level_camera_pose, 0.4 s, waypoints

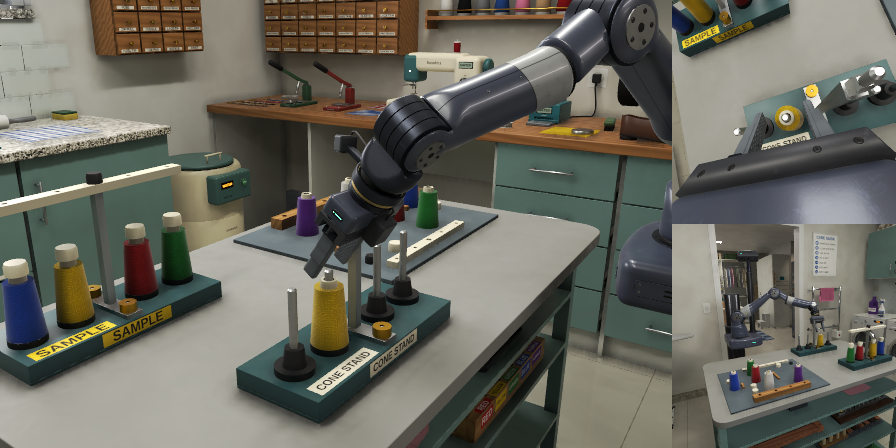R -12 307 797, -44 83 35, 62 0 78, 55. Base. Camera 1274, 0 31 95, 100 1 0
R497577449456583535562500578055 B500500500

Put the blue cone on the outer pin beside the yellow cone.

R498550452456583535562500578061
